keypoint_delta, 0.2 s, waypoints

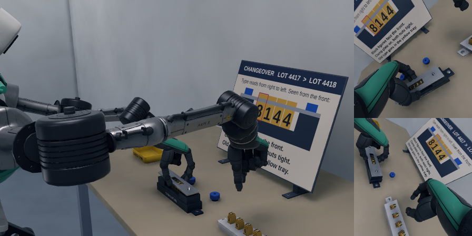R 130 391 867, 1 100 2, 35 -2 94, 12, tips 15 27 125, 15 65 125, 6 43 74, -10 40 66, -21 39 60. L -15 454 1032, 0 100 0, -87 0 -49, 30, tips 15 -24 124, 24 -69 126, 7 -69 125, -10 -41 57, -22 -40 52. Base. Camera 511, -1 27 96, 100 4 0

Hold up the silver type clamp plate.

R500500500498500496501500504t501500499i500500500m500500500r500500500l500500500 L500495500512500507487500492t502477493i498514496m499510497r500499499l500500500 B500500500
